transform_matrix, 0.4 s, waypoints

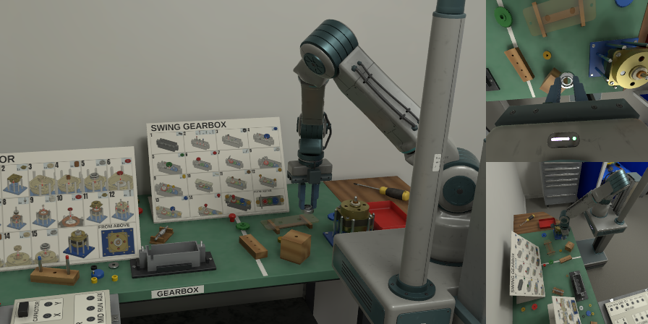R 442 186 132, 0 0 -100, 0 -100 0, 23. Base. Camera -1018 715 846, 91 -21 -36, -22 -97 2
matrix: 1.000 0.004 -0.002 0.442 0.004 -1.000 -0.003 0.186 -0.002 0.003 -1.000 0.132; gripper: 0.023
base: 0.000 0.000 0.000

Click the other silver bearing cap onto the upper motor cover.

matrix: 1.000 0.005 -0.002 0.444 0.005 -1.000 -0.005 0.082 -0.002 0.005 -1.000 0.172; gripper: 0.013
